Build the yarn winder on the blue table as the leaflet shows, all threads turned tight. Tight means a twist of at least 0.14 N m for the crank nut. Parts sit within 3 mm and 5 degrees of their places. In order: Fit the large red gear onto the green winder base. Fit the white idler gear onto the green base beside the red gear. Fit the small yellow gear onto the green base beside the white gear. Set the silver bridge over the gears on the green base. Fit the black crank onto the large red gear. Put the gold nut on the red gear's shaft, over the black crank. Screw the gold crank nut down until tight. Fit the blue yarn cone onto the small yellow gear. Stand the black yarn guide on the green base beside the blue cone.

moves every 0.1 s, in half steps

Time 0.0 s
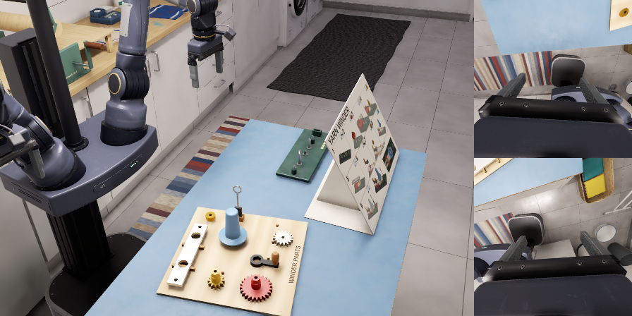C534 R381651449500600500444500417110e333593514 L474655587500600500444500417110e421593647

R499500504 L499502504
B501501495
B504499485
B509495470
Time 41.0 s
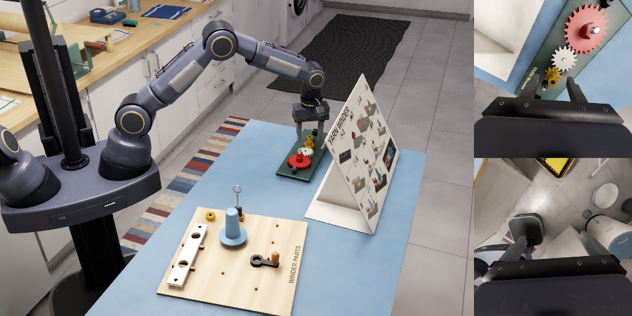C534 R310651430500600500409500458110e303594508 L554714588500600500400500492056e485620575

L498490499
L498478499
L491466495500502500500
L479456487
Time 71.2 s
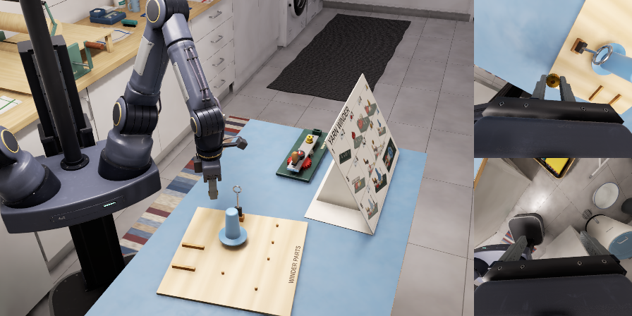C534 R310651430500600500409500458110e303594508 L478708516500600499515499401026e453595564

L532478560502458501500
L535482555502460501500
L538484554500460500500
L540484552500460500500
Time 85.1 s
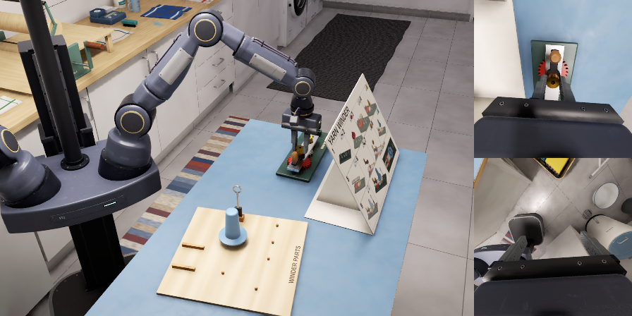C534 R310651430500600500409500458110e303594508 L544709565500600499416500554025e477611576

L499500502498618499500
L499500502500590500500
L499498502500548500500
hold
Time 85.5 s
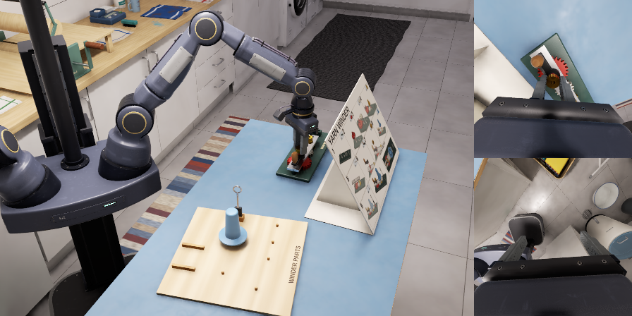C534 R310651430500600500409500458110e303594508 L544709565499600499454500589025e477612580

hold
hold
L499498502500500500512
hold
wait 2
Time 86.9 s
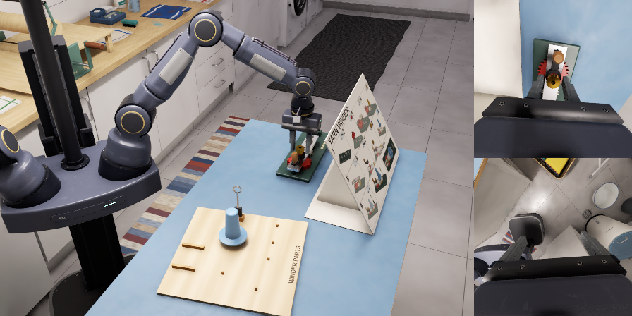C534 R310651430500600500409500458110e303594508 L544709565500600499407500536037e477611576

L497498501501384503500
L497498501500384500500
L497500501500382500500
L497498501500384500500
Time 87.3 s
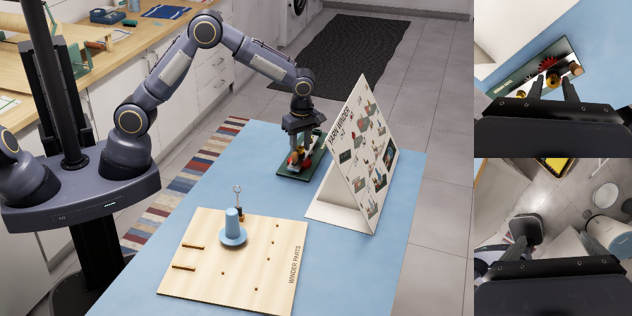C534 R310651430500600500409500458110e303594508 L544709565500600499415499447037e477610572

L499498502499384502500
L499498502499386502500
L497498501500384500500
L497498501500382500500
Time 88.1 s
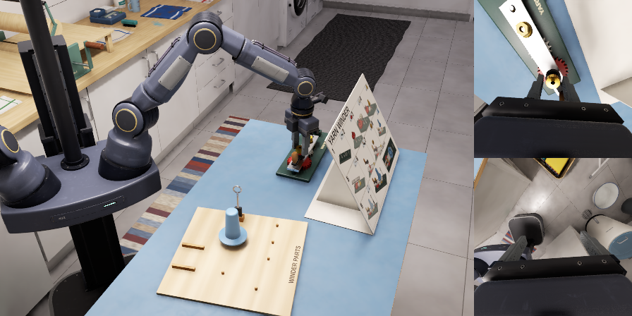C534 R310651430500600500409500458110e303594508 L544709564499600499560499420037e477610564

L497498501502382501500
L499498502500384500500
L500498500500384500500
L499498502500382500500
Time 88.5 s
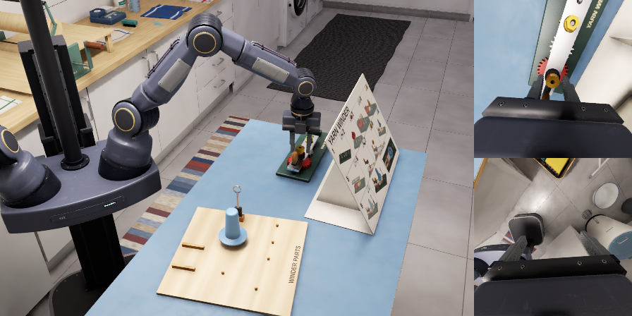C534 R310651430500600500409500458110e303594508 L544709564500600499598500481037e477610560

L497498501499384502500
L497498501499382502500
L497500501500386500500
L499500502500384500500
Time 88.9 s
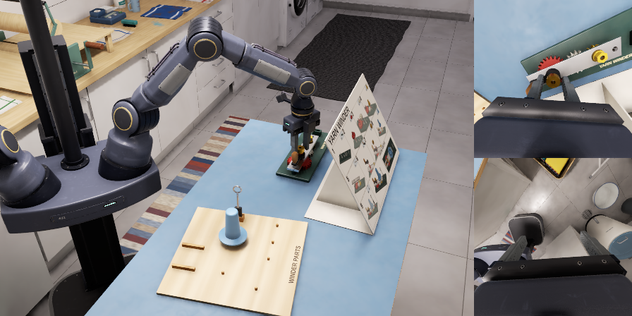C534 R310651430500600500409500458110e303594508 L544709564499600499574501567037e477611555

L499498502500406500500
L499498502500452500500
hold
hold
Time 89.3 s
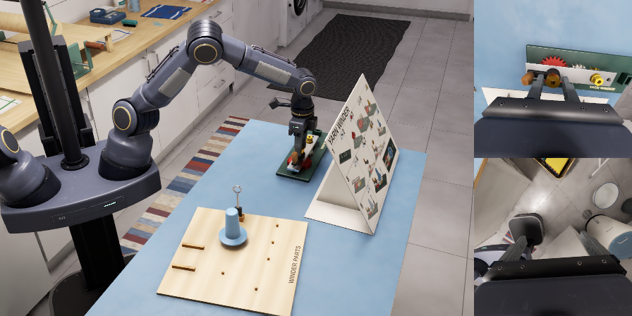C534 R310651430500600500409500458110e303594508 L544709565500600499540501592037e477612552

hold
L497498501500500500463
hold
hold
hold
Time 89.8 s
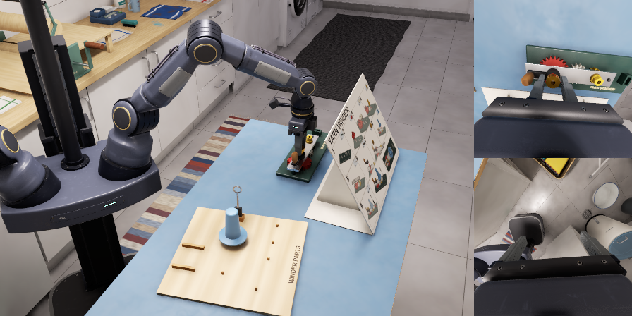C534 R310651430500600500409500458110e303594508 L544709565500600499540501592026e477612552

hold
hold
L497498501500526500500
L497498501500570500500
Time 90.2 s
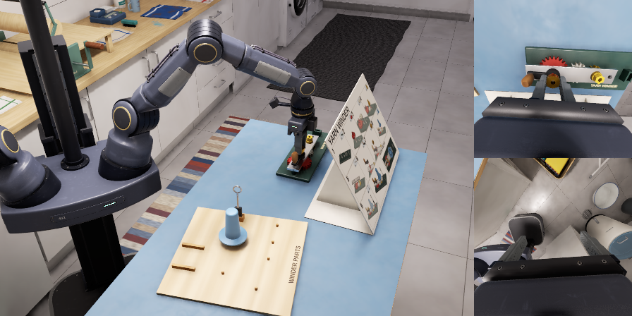C534 R310651430500600500409500458110e303594508 L544709565500600499551501586026e477612552

L497498501500604500500
L497498501500614500500
L497498501500618500500
L498498499499618497500
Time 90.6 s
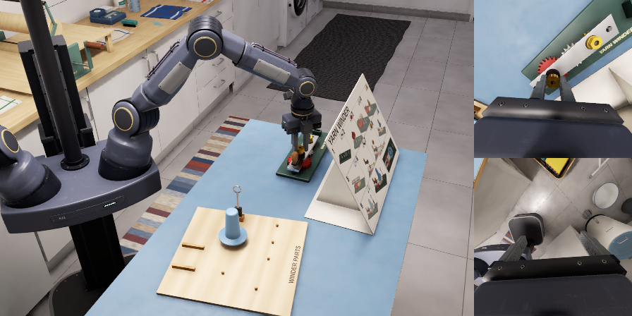C534 R310651430500600500409500458110e303594508 L544709565499600499595501532026e477611557

L498498499499616497500
L497498501498616499500
L497498501500618500500
L497498501499616497500
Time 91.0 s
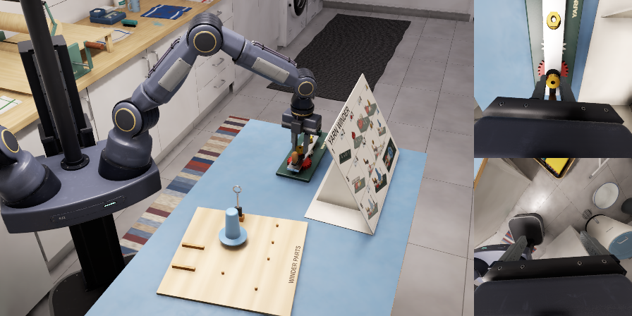C534 R310651430500600500409500458110e303594508 L544709565499600499587500452026e477610562

L497498501499616497500
L497498501498616499500
L497500501498618499500
L497500501499616497500
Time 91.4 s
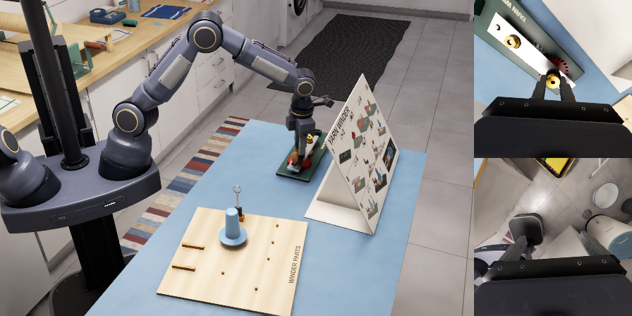C534 R310651430500600500409500458110e303594508 L544709565499600499513500401026e477610566

L497500501499614497500
L497500501498616499500
L497500501500616500500
L497498501498616499500
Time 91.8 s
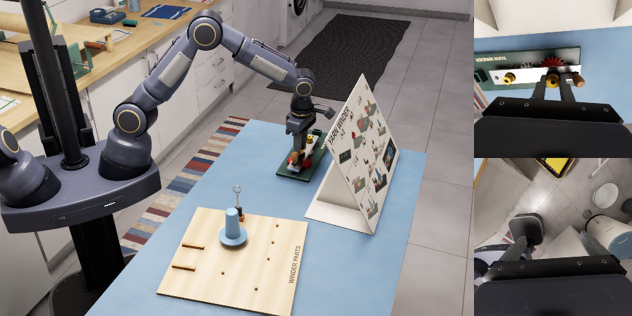C534 R310651430500600500409500458110e303594508 L544709565500600500436500423026e477610570

L497498501498616499500
L497498501498618499500e502504526
L497500501500618500500
L497500501498618499500
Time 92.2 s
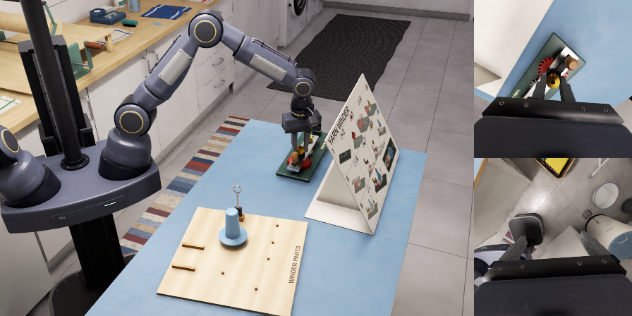C534 R310651430500600500409500458110e303594508 L544709565500600500401499484026e477611575

L497500501498618499500
L497500501500616500500
L498500499501618498500
L500500500499618497500
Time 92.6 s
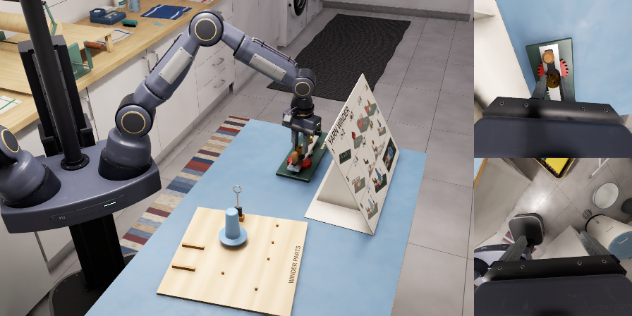C534 R310651430500600500409500458110e303594508 L544709565499600500422500563026e477612578

L500500500498592499500
L499498502498548499500
hold
hold
L498498499500500500511
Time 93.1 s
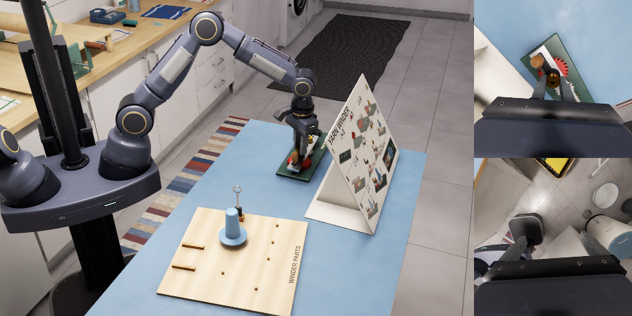C534 R310651430500600500409500458110e303594508 L544709565499600499454500589026e477612580

hold
hold
hold
hold
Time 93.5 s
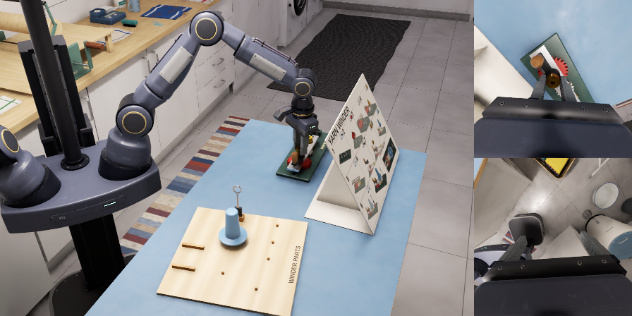C534 R310651430500600500409500458110e303594508 L544709565499600500454500589035e477612580

L499498502
L499500502498492499500
L497500501500454500500
L497498503500412500500
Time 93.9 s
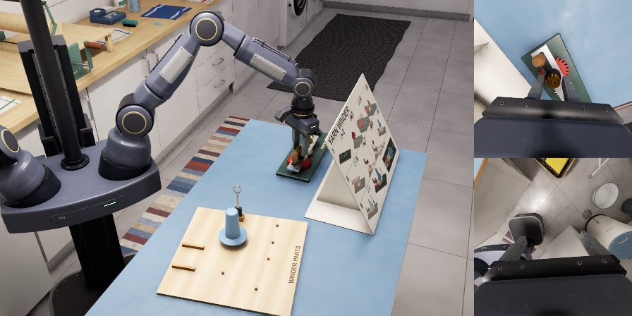C534 R310651430500600500409500458110e303594508 L544709565499600499450501586037e477612579

L497496501500390500500
L497498501500384500500
L497500501502382501500
L499498502502380501500
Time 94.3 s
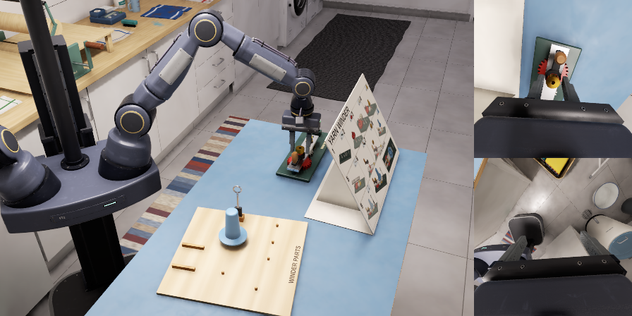C534 R310651430500600500409500458110e303594508 L544709565500600499404500528037e477611575

L499498502500382500500
L497498501500386500500
L497498501499384502500
L497498501499384502500
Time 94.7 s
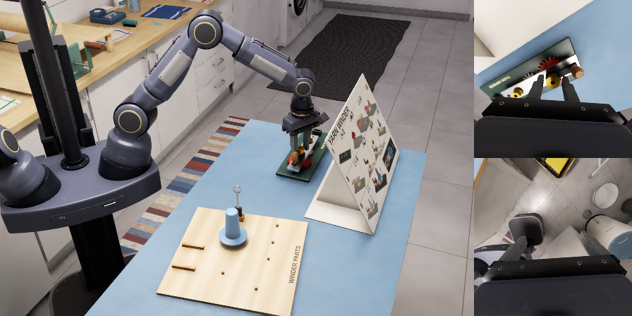C534 R310651430500600500409500458110e303594508 L544709565500600499422499438037e477610571

L497500501500386500500
L497500501500384500500e500500487
L497498501500382500500
L499498502499382502500
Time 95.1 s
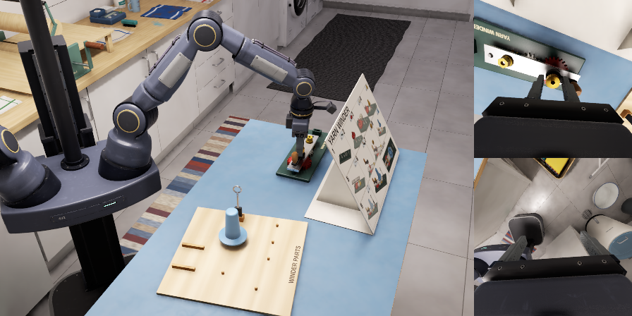C534 R310651430500600500409500458110e303594508 L544709565500600499481499402037e477610568

L498498499499382502500
L498498499500384500500
L497498501502382501500
L499498502500382500500
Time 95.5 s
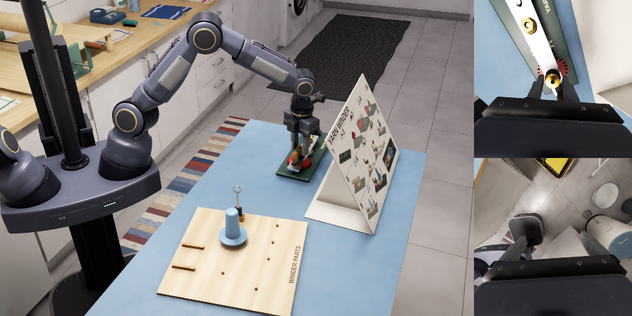C534 R310651430500600500409500458110e303594508 L544709564500600499560499420037e477610564

L499498502500384500500
L497498501500386500500
L497498501499386502500
L499498502499384502500
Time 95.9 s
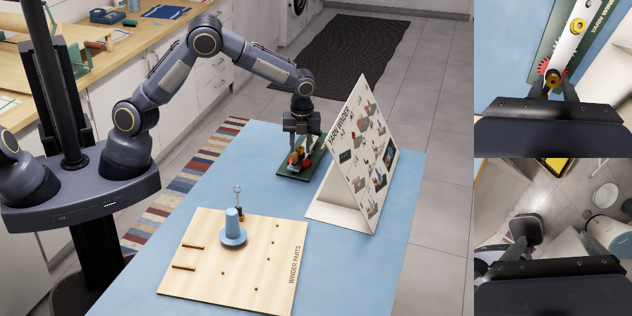C534 R310651430500600500409500458110e303594508 L544709564500600499600500491037e477611559

L499498502500384500500
L497500501500382500500
L497500501500382500500
L499498502502390501500e502506480
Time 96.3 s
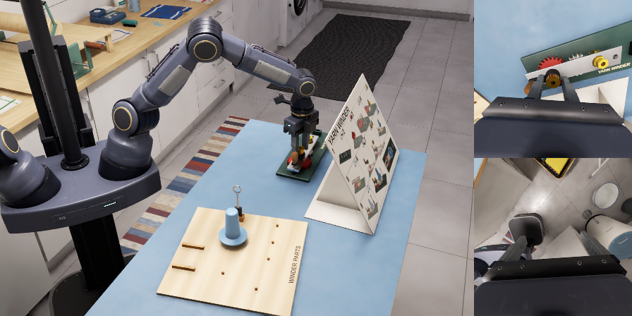C534 R310651430500600500409500458110e303594508 L544709565500600499573501568037e477612554

L499498502500432500500
L497498501500474500500
hold
L497498501500500500500
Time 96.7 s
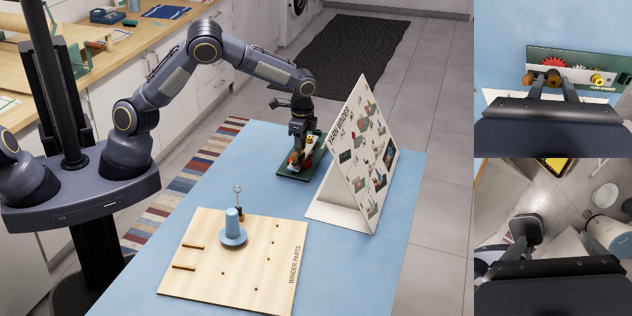C534 R310651430500600500409500458110e303594508 L544709564500600499540501592037e477612552

L499498502500500500463
hold
hold
hold
hold
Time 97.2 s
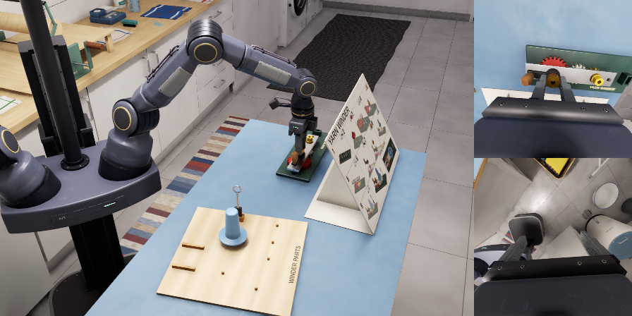C534 R310651430500600500409500458110e303594508 L544709565500600499540501592026e477612552

hold
L497500501500508500500
L497500501500546500500
L497500501500588500500
